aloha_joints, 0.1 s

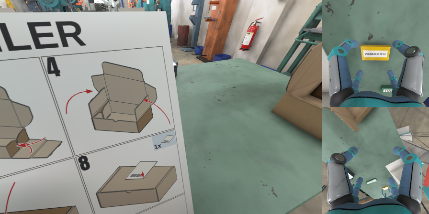R joints 87 67 -56 116 109 -102 -49, 380 -233 327, 0 0 -100, -50 87 0, 101, tips 0 -57 123, 57 0 123, 0 57 123, -57 0 123. L joints 53 72 -69 114 76 -74 -65, 393 342 51, 0 1 -100, 47 88 1, 99, tips 0 56 123, 57 0 123, 0 -56 123, -55 0 123. Torso joints 485. Base. Head 0 40. Camera 162 0 268, 77 0 -64, 0 -100 0
[0.918, 1.265, -1.204, 1.982, 1.328, -1.294, -1.130, 0.79, 0.000, 0.056, 0.123, 0.057, 0.000, 0.123, 0.000, -0.056, 0.123, -0.055, 0.000, 0.123, 1.519, 1.174, -0.973, 2.033, 1.900, -1.789, -0.849, 0.80, 0.000, -0.057, 0.123, 0.057, 0.000, 0.123, 0.000, 0.057, 0.123, -0.057, 0.000, 0.123, 0.485, 0.000, 0.000, 0.000, -0.001, 0.697]

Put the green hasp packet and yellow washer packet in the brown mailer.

[0.918, 1.264, -1.203, 1.978, 1.334, -1.294, -1.137, 0.79, 0.000, 0.056, 0.123, 0.057, 0.000, 0.123, 0.000, -0.057, 0.123, -0.056, 0.000, 0.123, 1.518, 1.174, -0.973, 2.033, 1.900, -1.789, -0.850, 0.80, 0.000, -0.057, 0.123, 0.057, 0.000, 0.123, 0.000, 0.057, 0.123, -0.057, 0.000, 0.123, 0.485, 0.000, 0.000, 0.000, -0.001, 0.697]
